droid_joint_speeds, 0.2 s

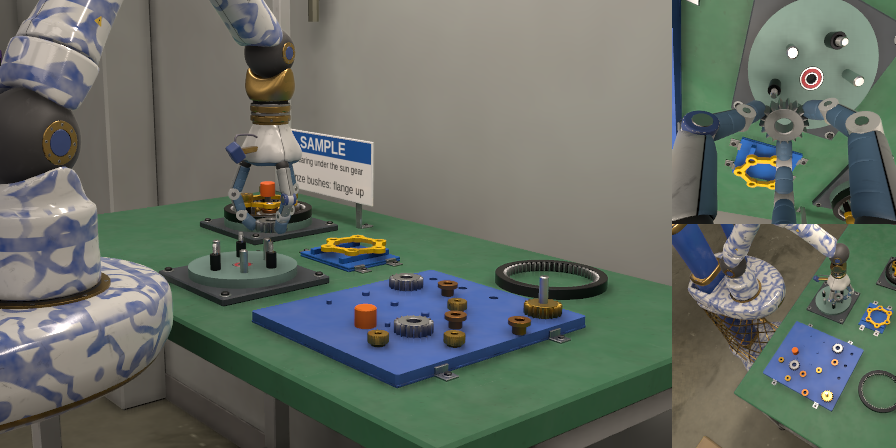R joints -17 28 0 107 0 46 -63, 483 128 913, -1 0 -100, 19 98 0, 42, tips 0 -29 146, 25 14 146, -25 14 146. Torso joints 527. Base. Camera -350 -1003 1223, 63 74 -22, 76 -65 0

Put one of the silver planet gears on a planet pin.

[-0.06, 0.19, 0.11, -0.19, -0.08, -0.01, -0.17, 0.81, 0.000, 0.000, 0.000, 0.000, 0.000, 0.000, 0.000, 0.000, 0.000, 0.000, 0.000, 0.000, 0.00]
